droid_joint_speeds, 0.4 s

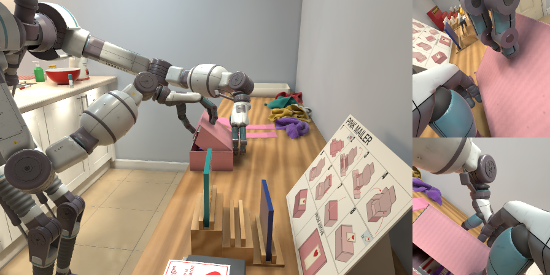R joints 52 21 -41 116 3 -69 36, 737 18 152, 42 11 -90, 87 23 43, 59, tips 22 18 153, 30 96 155, 6 99 154. L joints 86 21 -62 57 90 -69 -57, 869 43 59, -1 0 -100, -16 99 0, 70, tips 21 -13 154, 30 -104 154, 5 -104 154. Torso joints 480. Base. Camera 934 -1098 476, -15 94 -32, 99 16 -1

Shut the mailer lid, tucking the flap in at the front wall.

[0.08, -0.03, 0.00, -0.10, 0.14, -0.11, -0.05, 0.46, 0.000, 0.000, 0.000, 0.000, 0.000, 0.000, 0.000, 0.000, 0.000, 0.00, 0.01, 0.00, 0.02, 0.00, 0.00, 0.01, 0.40, 0.000, 0.000, 0.000, 0.000, 0.000, 0.000, 0.000, 0.000, 0.000, 0.000, 0.000, 0.000, 0.000]
